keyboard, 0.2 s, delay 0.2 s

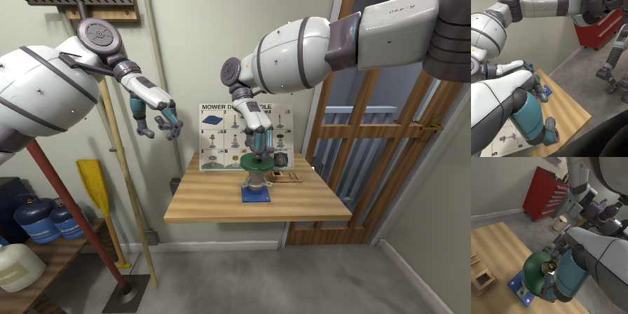R 65 225 441, 0 100 -2, 33 -2 -94, 23, tips 24 28 133, 25 89 135, 9 54 93. L -210 163 420, 0 100 1, -97 0 23, 24, tips 24 -28 133, 25 -89 135, 9 -54 93. Camera 381, 0 47 88, 100 0 0

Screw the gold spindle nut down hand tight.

R> d2 s1 q24 x1
